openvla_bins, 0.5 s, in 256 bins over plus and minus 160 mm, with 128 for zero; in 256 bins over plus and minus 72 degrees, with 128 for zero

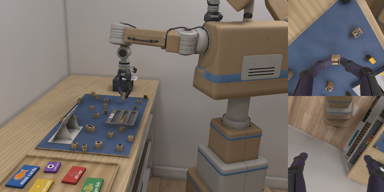R 360 -309 1660, -2 94 35, -95 9 -29, 126, tips 0 -74 146, 0 74 147. L -106 -6 1654, -2 94 35, 73 25 -64, 15, tips 0 16 146, 0 -16 146. Base. Camera 629, 2 -94 -35

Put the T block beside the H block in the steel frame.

128 128 128 128 128 128 255 128 128 128 128 128 128 132 137 74 127 206 157 1 128 128 128 128 128 128 128 128 128
